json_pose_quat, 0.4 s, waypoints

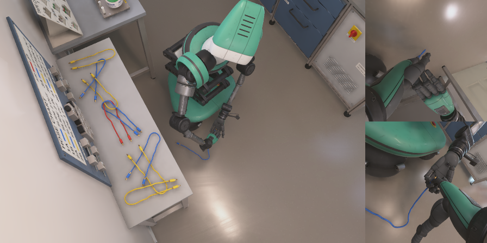R 374 -228 216, 4 -5 -100, -32 95 -6, 96, tips 16 -36 107, 20 129 108, 4 130 109, -13 130 104, -31 125 83. L 378 -174 259, 37 -92 7, -3 7 100, 0, tips 64 -96 80, 23 -81 105, 5 -81 109, -13 -75 103, -32 -69 92. Base. Camera 751 -737 2209, -29 22 -93, 64 77 -2
{"right": {"position": [0.374, -0.228, 0.216], "rotation": [0.017, -0.161, 0.986, -0.030], "gripper": 0.096, "thumb": [0.016, -0.036, 0.107], "index": [0.020, 0.129, 0.108], "middle": [0.004, 0.130, 0.109], "ring": [-0.013, 0.130, 0.104], "little": [-0.031, 0.125, 0.083]}, "left": {"position": [0.378, -0.174, 0.259], "rotation": [0.719, 0.668, 0.130, 0.139], "gripper": 0.000, "thumb": [0.064, -0.096, 0.080], "index": [0.023, -0.081, 0.105], "middle": [0.005, -0.081, 0.109], "ring": [-0.013, -0.075, 0.103], "little": [-0.032, -0.069, 0.092]}, "base": [0.000, 0.000, 0.000]}

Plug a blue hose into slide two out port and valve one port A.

{"right": {"position": [0.373, -0.227, 0.215], "rotation": [0.017, -0.162, 0.986, -0.033], "thumb": [0.015, -0.036, 0.107], "index": [0.022, 0.131, 0.106], "middle": [0.003, 0.130, 0.109], "ring": [-0.013, 0.130, 0.105], "little": [-0.031, 0.125, 0.084]}, "left": {"position": [0.378, -0.175, 0.259], "rotation": [0.719, 0.668, 0.132, 0.139], "thumb": [0.065, -0.096, 0.079], "middle": [0.004, -0.083, 0.111], "ring": [-0.013, -0.077, 0.106]}}
